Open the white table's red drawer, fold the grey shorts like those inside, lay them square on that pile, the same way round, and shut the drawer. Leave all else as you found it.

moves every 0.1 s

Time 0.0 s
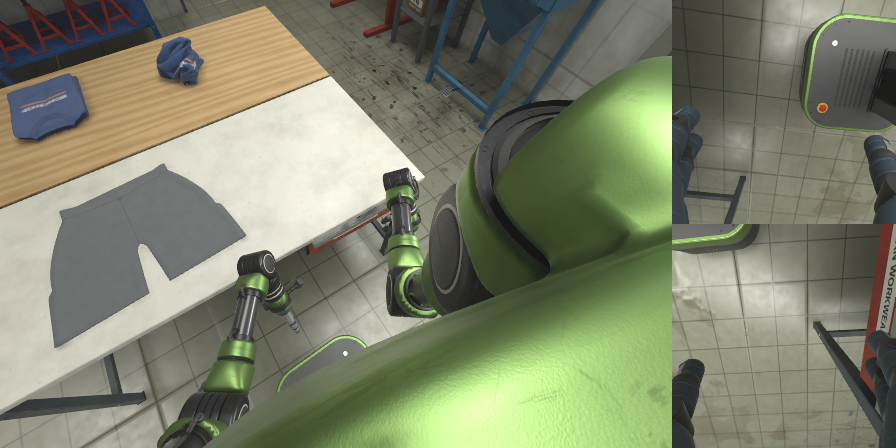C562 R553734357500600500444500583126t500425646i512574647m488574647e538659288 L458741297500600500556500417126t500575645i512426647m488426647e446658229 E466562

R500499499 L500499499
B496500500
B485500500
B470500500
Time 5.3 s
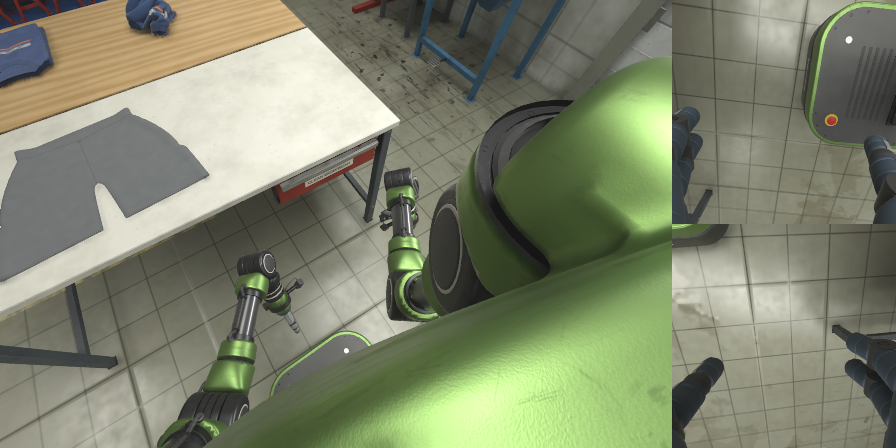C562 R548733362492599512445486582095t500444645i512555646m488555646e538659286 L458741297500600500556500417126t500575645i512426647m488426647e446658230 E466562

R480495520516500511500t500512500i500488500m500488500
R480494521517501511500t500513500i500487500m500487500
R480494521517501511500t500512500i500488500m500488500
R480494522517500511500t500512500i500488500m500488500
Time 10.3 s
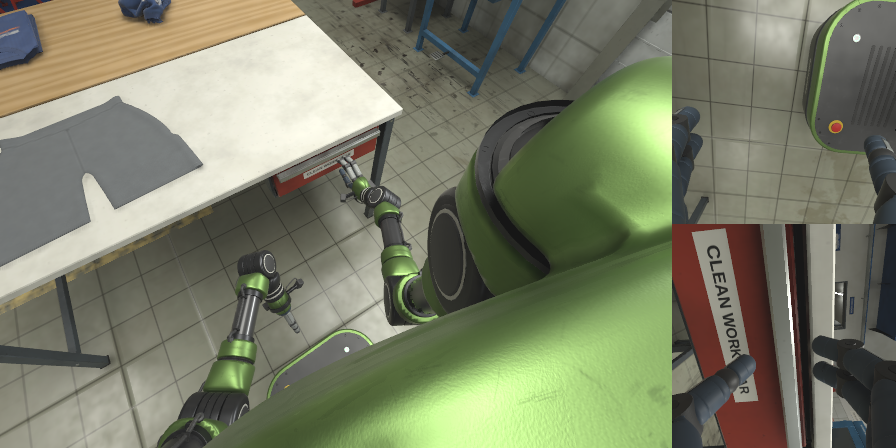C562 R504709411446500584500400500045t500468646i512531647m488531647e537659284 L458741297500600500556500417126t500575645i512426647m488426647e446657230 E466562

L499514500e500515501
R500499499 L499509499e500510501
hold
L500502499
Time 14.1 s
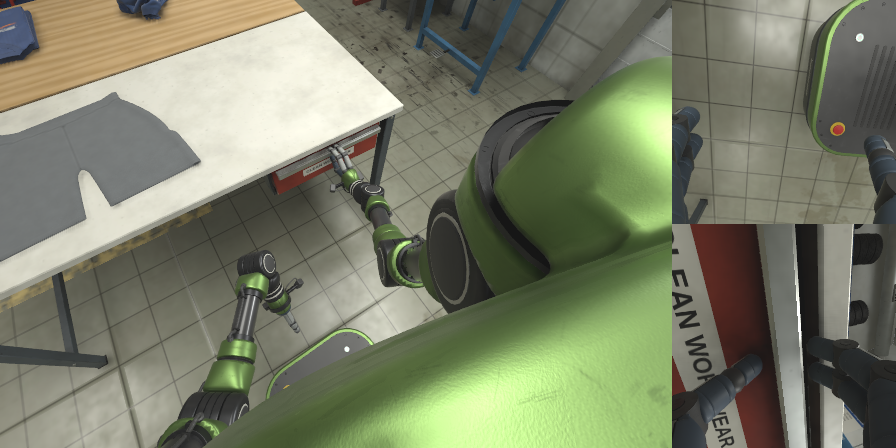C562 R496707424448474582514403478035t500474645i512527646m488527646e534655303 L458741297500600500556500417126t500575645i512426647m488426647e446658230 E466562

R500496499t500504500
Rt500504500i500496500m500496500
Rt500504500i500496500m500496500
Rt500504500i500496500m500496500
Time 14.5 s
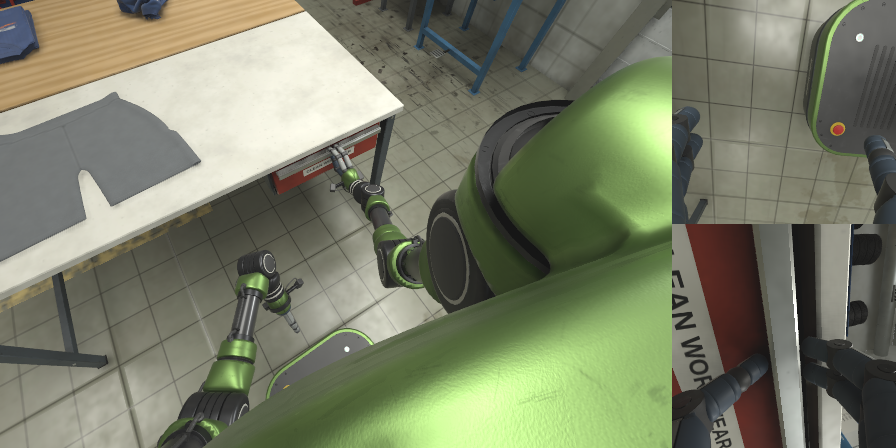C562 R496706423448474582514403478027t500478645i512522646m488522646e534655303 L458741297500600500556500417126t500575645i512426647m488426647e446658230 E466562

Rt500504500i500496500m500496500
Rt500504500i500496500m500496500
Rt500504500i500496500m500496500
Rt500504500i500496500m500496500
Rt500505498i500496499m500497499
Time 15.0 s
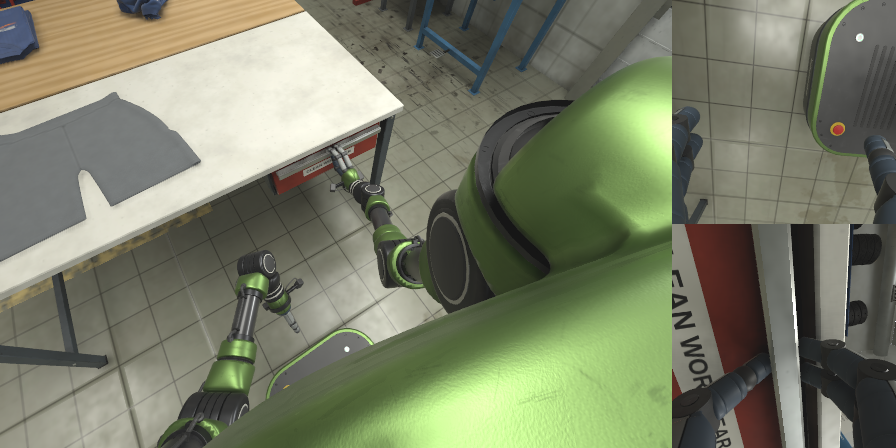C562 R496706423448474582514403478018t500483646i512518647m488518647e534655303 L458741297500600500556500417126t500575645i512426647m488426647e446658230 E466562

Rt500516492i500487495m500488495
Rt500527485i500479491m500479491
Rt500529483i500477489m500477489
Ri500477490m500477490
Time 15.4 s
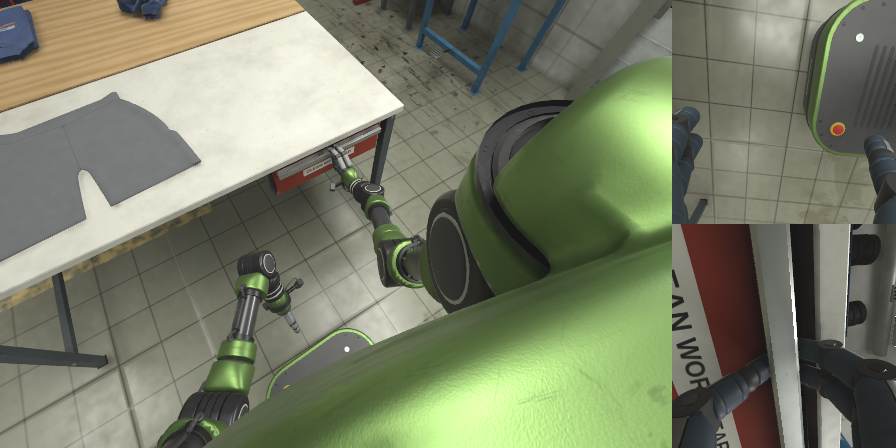C562 R496706424448473581514404477012t500486644i512515645m488515645e534655303 L458741297500600500556500417126t500575645i512426647m488426647e446658229 E466562

Ri500479491m500479491
hold
R501501496
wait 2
R502501495
R503501494
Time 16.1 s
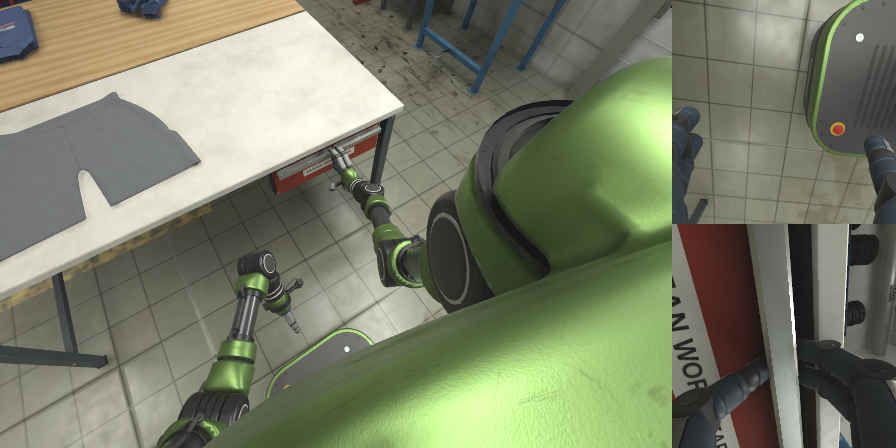C562 R496705424448473581514404477011t500486644i512514645m488514644e534655303 L458741297500600500556500417126t500575645i512426647m488426647e446658229 E466562

R504501492
R505501490
R506501488
R508502486
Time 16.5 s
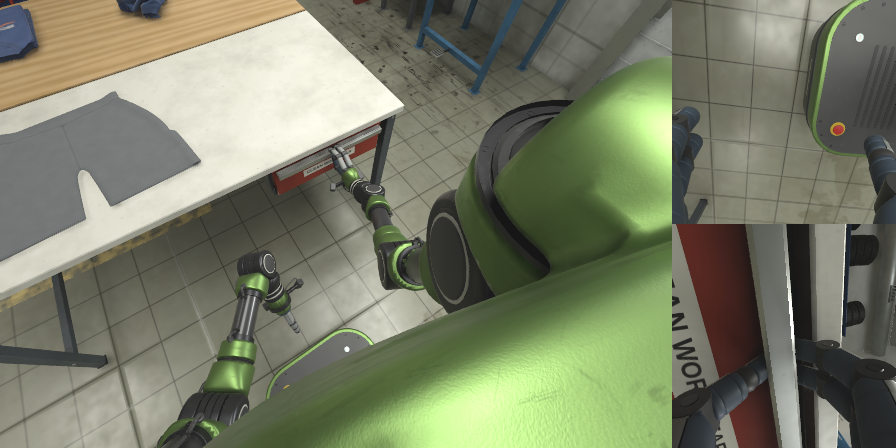C562 R497705422448473581514404477011t500485644i512513645m488513644e535655301 L458741296500600500556500417126t500575645i512426647m488426647e446658228 E466562

R509502483
R511502480
R513502477
R513502477
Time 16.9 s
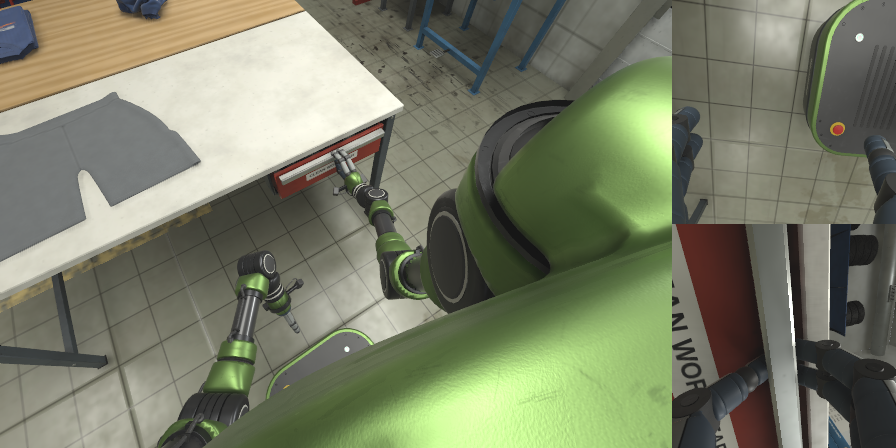C562 R499705418448473581514404477010t500486644i512513645m488513644e535657297 L458741297500600500556500417126t500575645i512426647m488426647e446658229 E466562

R514502477
R515502476
R517502473
R518502470
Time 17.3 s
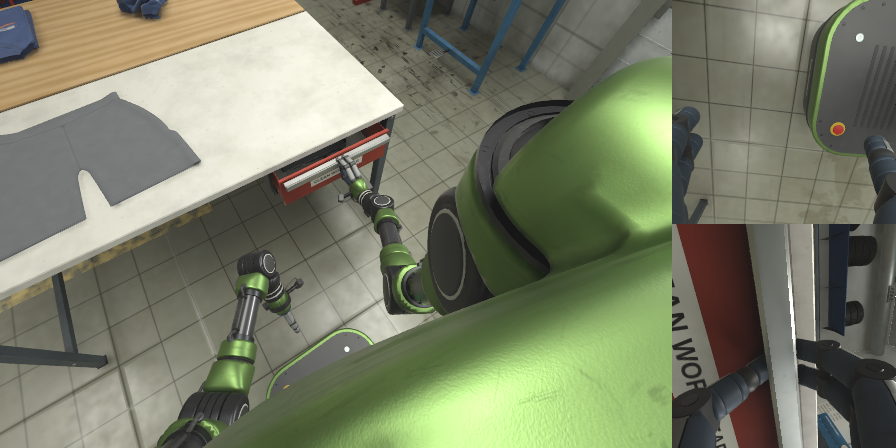C562 R504705412448473581514404477010t500486644i512513645m488513644e537659289 L458741297500600500556500417126t500575645i512426647m488426647e446658229 E466562

R520502468
R520502467
R520502467
R520502467
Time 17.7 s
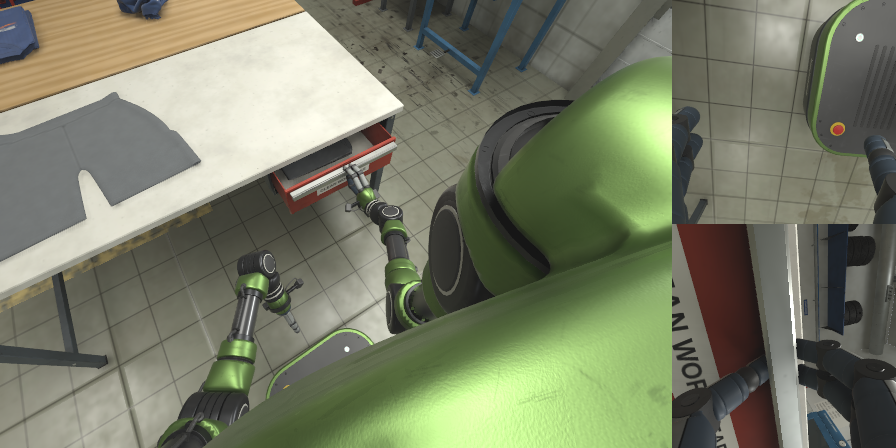C562 R509705404448473581514404477010t500486643i512513645m488513645e537660279 L458741297500600500556500417126t500575645i512426647m488426647e446658230 E466562

R520502468
R520502468
R520502468
R520502468
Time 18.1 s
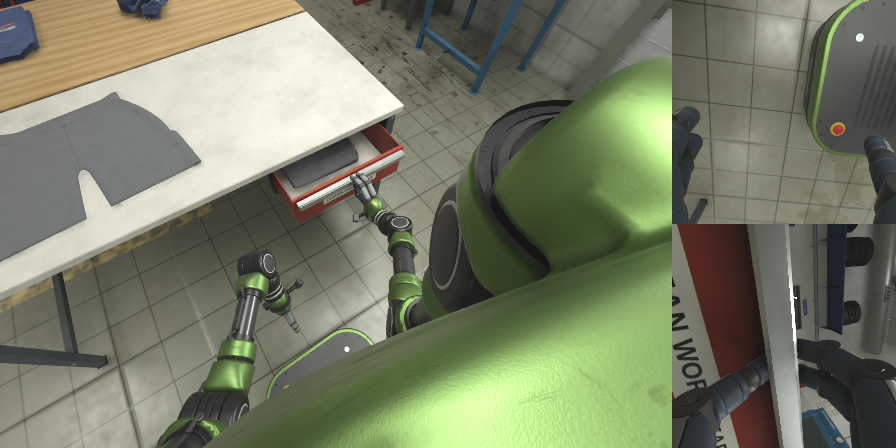C562 R515705393448473581514404477010t500487643i512514645m488514645e537660271 L458741297500600500556500417126t500575645i512426647m488426647e446658230 E466562

R520502468
R520502468
R520502468
R519502469
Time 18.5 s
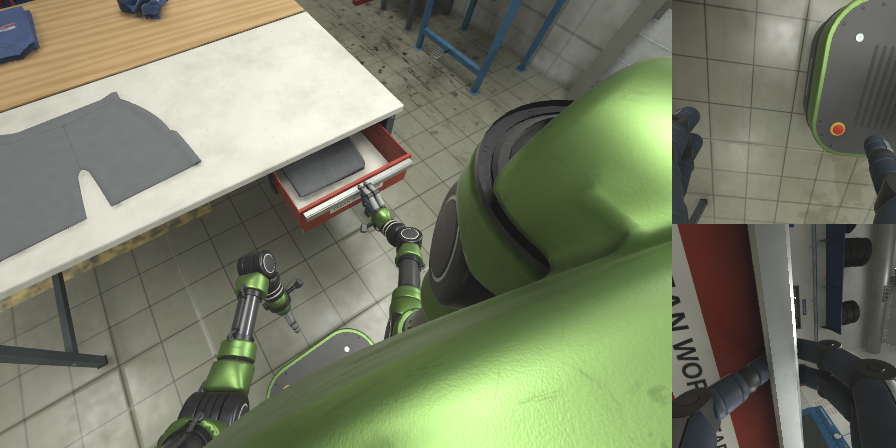C562 R521705384448473581514404477010t500487643i512514645m488514645e535660263 L458741297500600500556500417126t500575645i512426647m488426647e446658230 E466562

R519502470
R518502472
R517502474
R515501476
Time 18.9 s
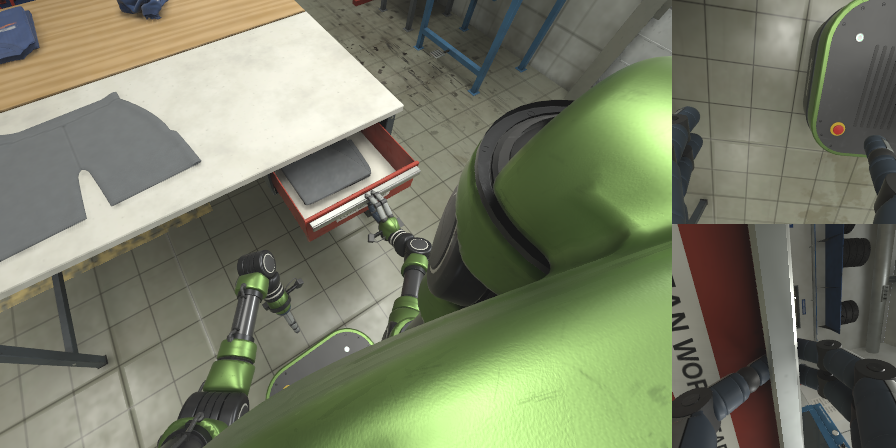C562 R526706376448473581514404477010t500487643i512514645m488514645e532659258 L458741297500600500556500417126t500575645i512426647m488426647e446658230 E466562

R513501480
R511501484
R508501488
hold
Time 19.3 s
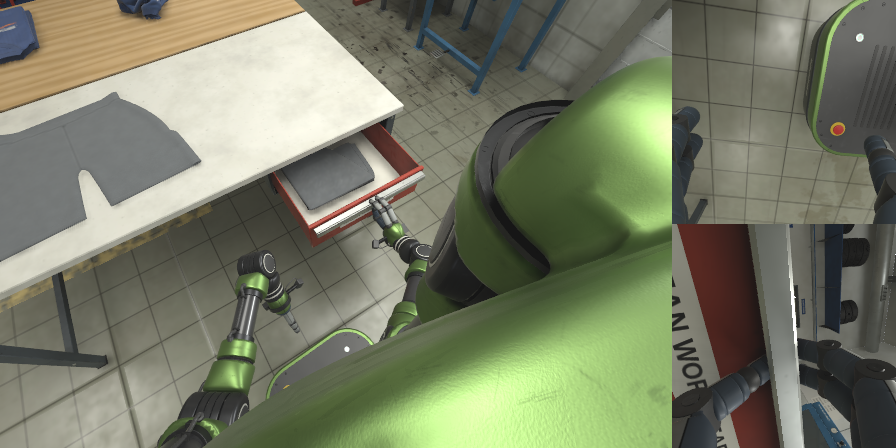C562 R529705371448473581514404477010t500487643i512514645m488514645e529658256 L458741297500600500556500417126t500575645i512426647m488426647e446658230 E466562

hold
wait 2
R502501497
R504501495
R505501493
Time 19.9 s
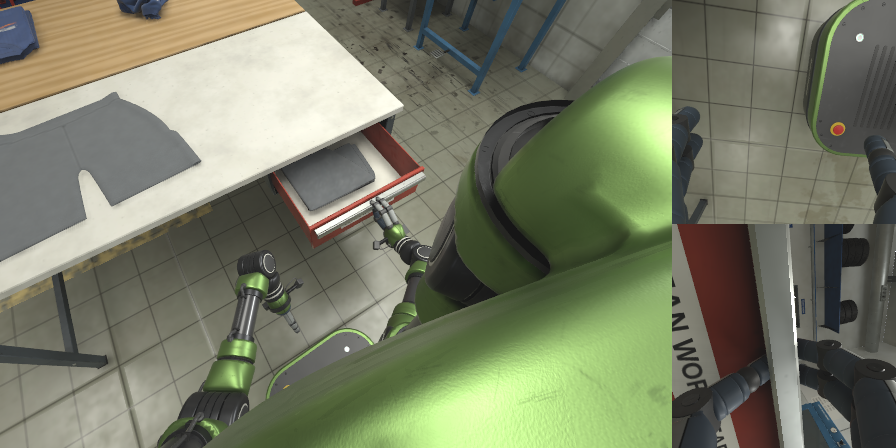C562 R529705371448473581514404477010t500487643i512514645m488514645e529658255 L458741297500600500556500417126t500575645i512426647m488426647e446658230 E466562

R506501491
R506501491
R506501491
R506501491
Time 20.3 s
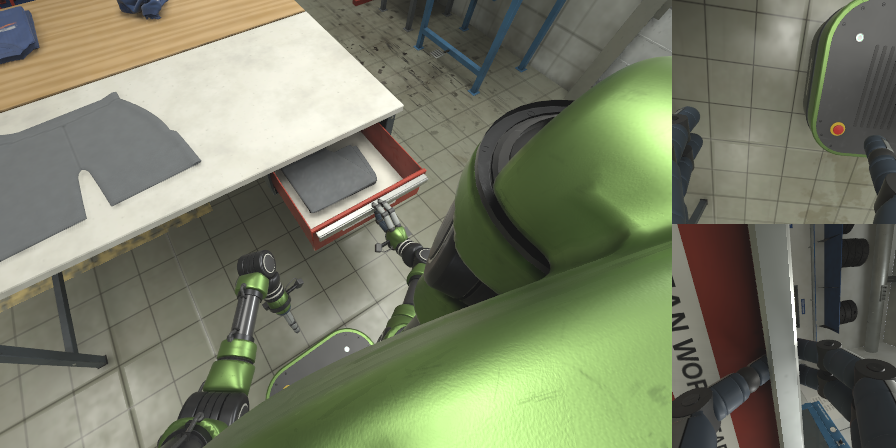C562 R531705368448473581514404477010t500487643i512514645m488514645e528658255 L458741297500600500556500417126t500575645i512426647m488426647e446658230 E466562

R506501491
R506501491
R505501491
R505501492
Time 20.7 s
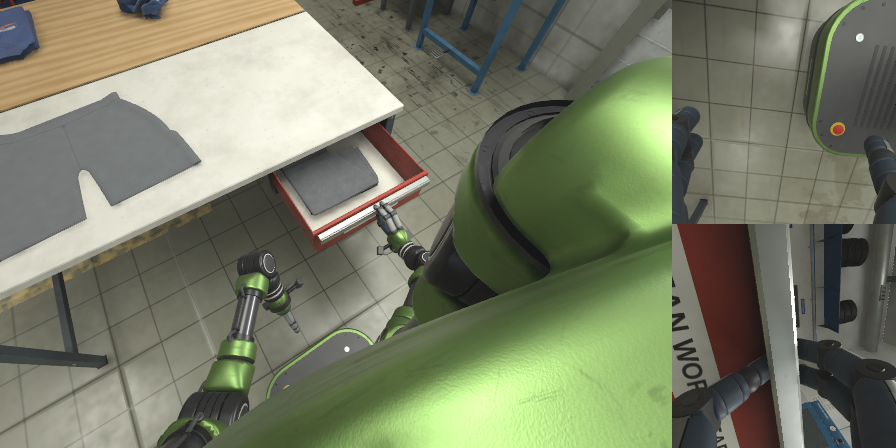C562 R532705366448473581514404477010t500487643i512514645m488514645e526658254 L458741297500600500556500417126t500575645i512426647m488426647e446658230 E466562

R505501492
R506501491
R506501491
R506501491
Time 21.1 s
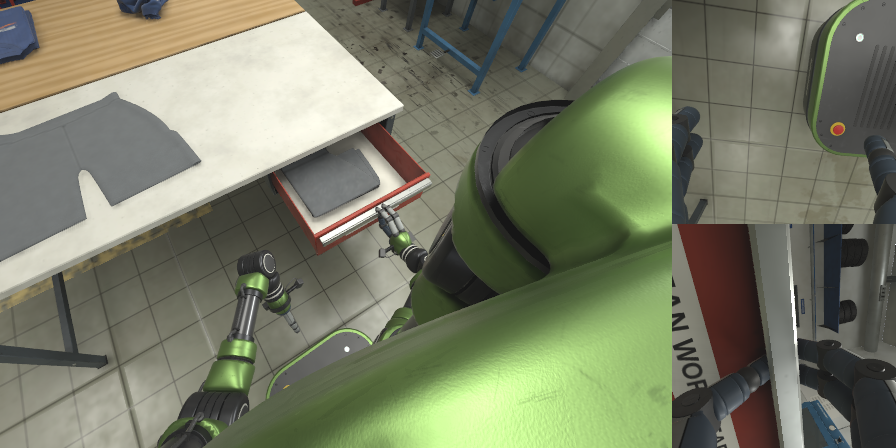C562 R533705364448473581514404477010t500487643i512514645m488514645e525658254 L458741297500600500556500417126t500575645i512426647m488426647e446658230 E466562

R505501491
R505501491
R506501491
R506501491
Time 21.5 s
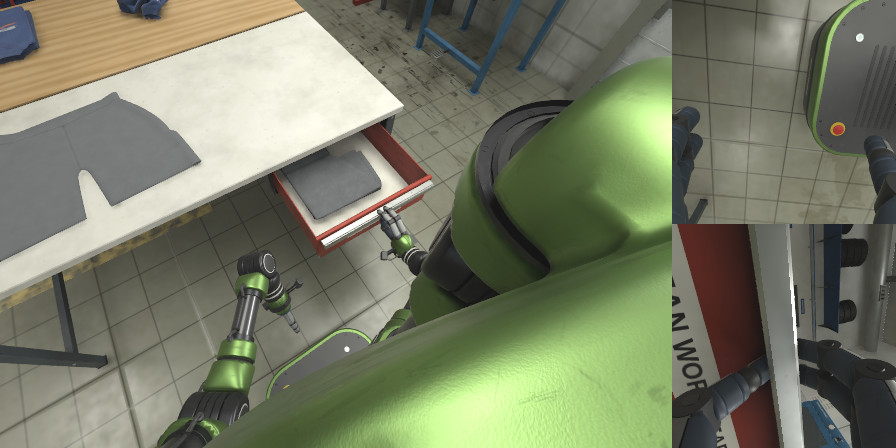C562 R535705362448473581514404477010t500487643i512514645m488514645e524657253 L458741297500600500556500417126t500575645i512426647m488426647e446658230 E466562

R505501491
R505501492
R505501492
R506501491
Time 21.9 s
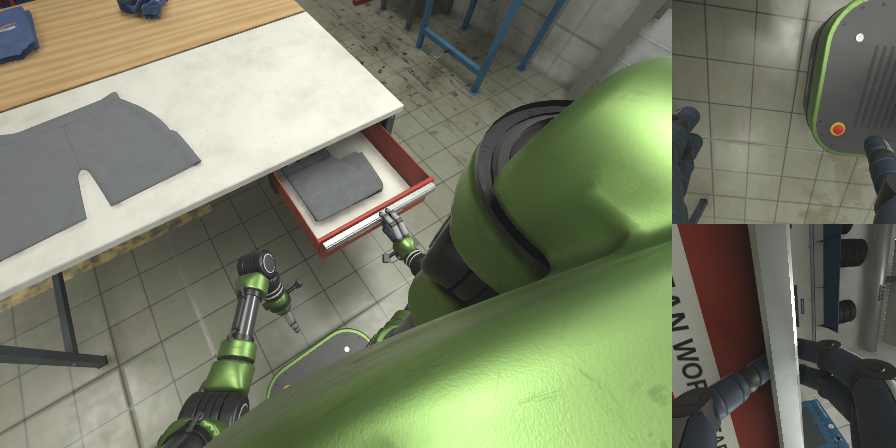C562 R536705360448473581514404477010t500487643i512514645m488514645e522657253 L458741297500600500556500417126t500575645i512426647m488426647e446658230 E466562

R506501491
R506501491
R505501491
R505501491
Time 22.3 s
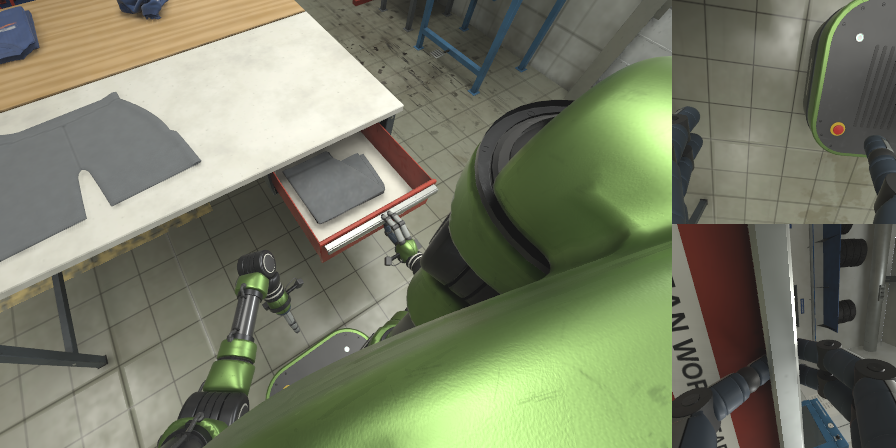C562 R537705358448473581514404477010t500487643i512514645m488514645e521657254 L458741297500600500556500417126t500575645i512426647m488426647e446658230 E466562

R505501491
R505501491
R505501492
R505501491
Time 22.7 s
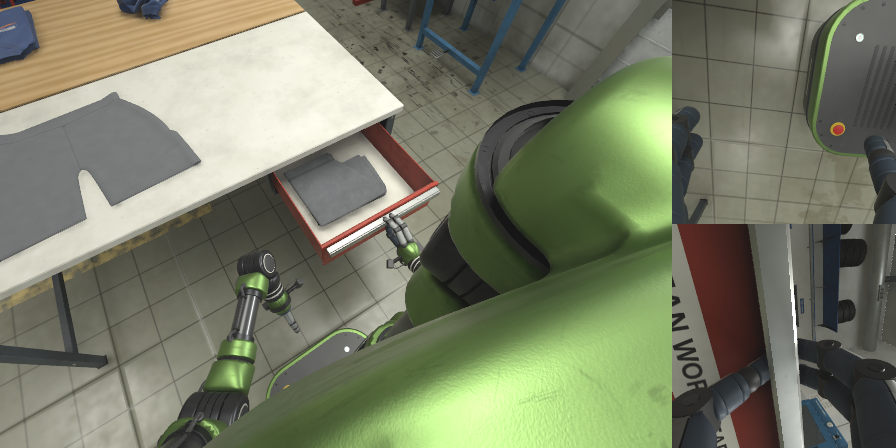C562 R538705356448473581514404477010t500487643i512514645m488514645e520657254 L458741297500600500556500417126t500575645i512426647m488426647e446658230 E466562

R505501491
R506501491
R505501491
R505501491
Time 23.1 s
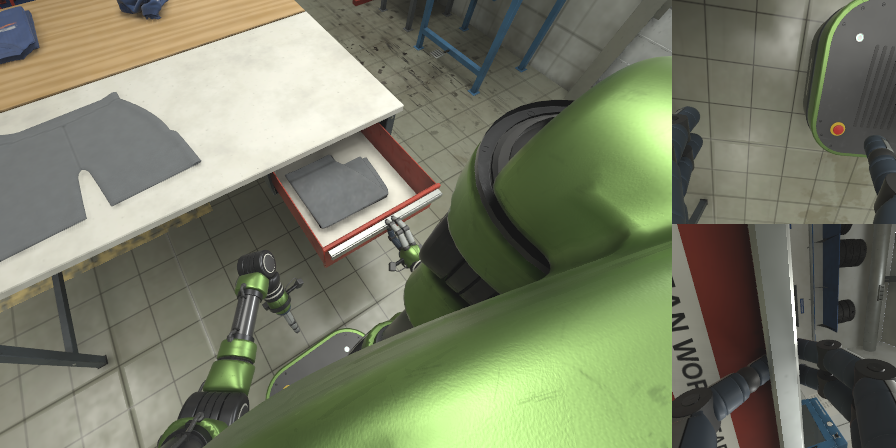C562 R540705354448473581514404477010t500487643i512514645m488514645e518657255 L458741297500600500556500417126t500575645i512426647m488426647e446658230 E466562

R505501491
R505500491
R505500491
R505501491
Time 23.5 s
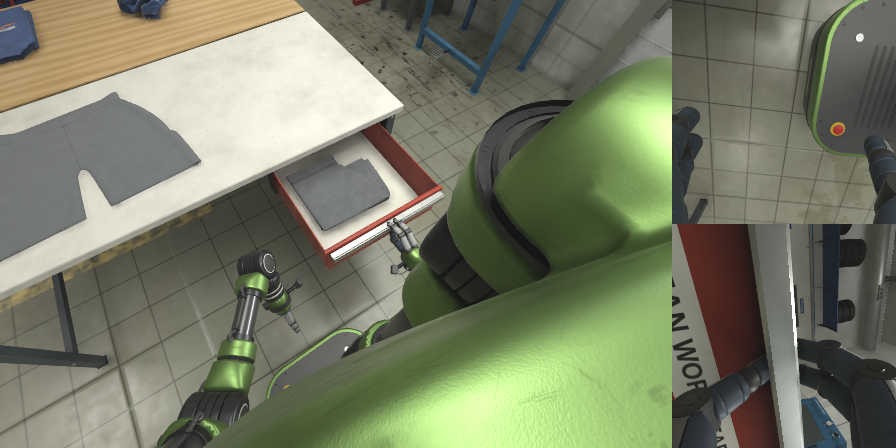C562 R541705352448473581514404477010t500487643i512514645m488514645e517657255 L458741297500600500556500417126t500575645i512426647m488426647e446658230 E466562

R505501491
R505500491
R505500492
R505500492
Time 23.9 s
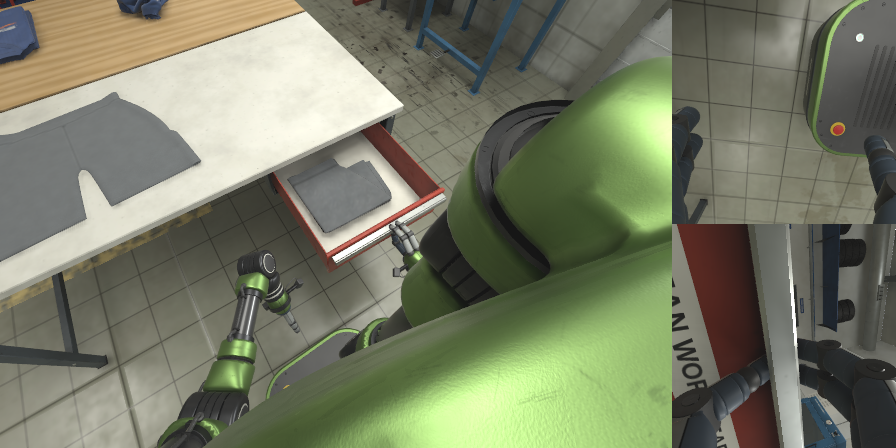C562 R542705349448473581514404477010t500487643i512514645m488514645e516657256 L458741297500600500556500417126t500575645i512426647m488426647e446658230 E466562

R505500492
R505500491
R505500491
R505500491
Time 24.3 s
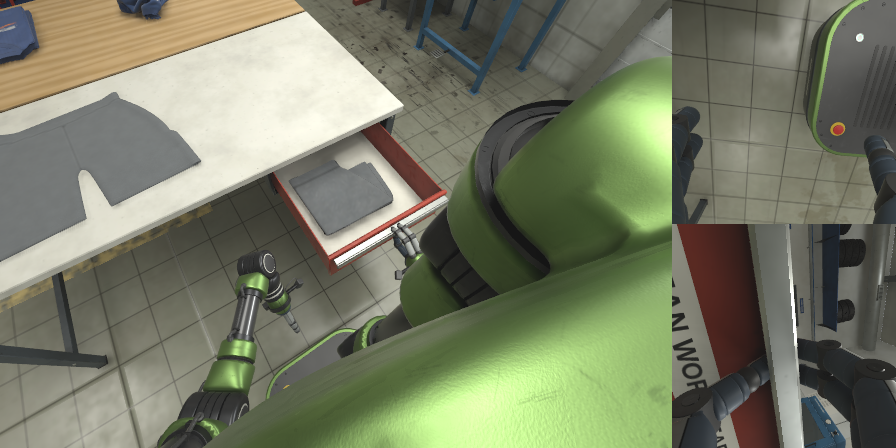C562 R544705347449473581514404477010t500487643i512514645m488514645e515656257 L458741297500600500556500417126t500575645i512426647m488426647e446658230 E466562

R505500491
R505500491
R505500491
R505500492
